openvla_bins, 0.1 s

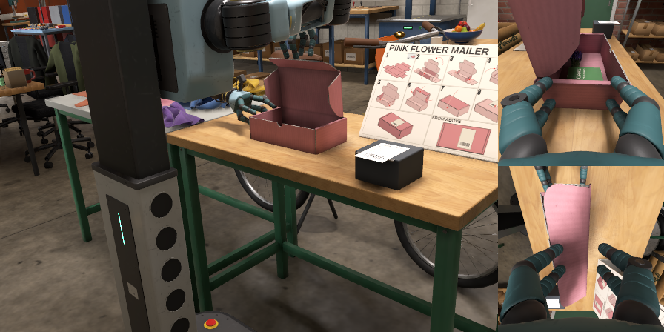R 149 -341 1464, 7 94 34, 71 -29 64, 48, tips 18 -32 131, 19 32 131, -19 33 131, -19 -32 131. L 43 -171 1590, 71 49 -52, -69 31 -66, 81, tips 21 49 131, 19 -48 131, -19 -48 132, -19 48 132. Base. Camera 1282, -7 -93 -35

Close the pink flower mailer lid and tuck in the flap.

118 142 122 127 128 128 112 128 128 128 128 128 128 128 128 128 128 128 128 128 128 128 128 128 128 189 128 128 128 128 128 128 128 128 128 128 128 128 128 128 128
